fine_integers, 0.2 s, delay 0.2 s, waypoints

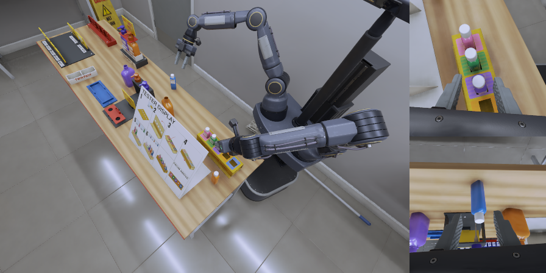R 504 -545 140, 52 25 -82, -44 90 0, 46. L 509 5 125, 6 -59 -80, -99 7 -13, 46. Base. Camera 782 328 841, -25 -46 -85, -91 41 5
50367,-54535,13965,-5654,24759,1855,4569,50906,460,12510,17844,-19977,7154,4559,0,0,0

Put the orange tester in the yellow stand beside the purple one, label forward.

50398,-54533,13990,-5546,24780,1804,4569,51462,2535,15141,12736,-24675,8314,4559,1,-1,2
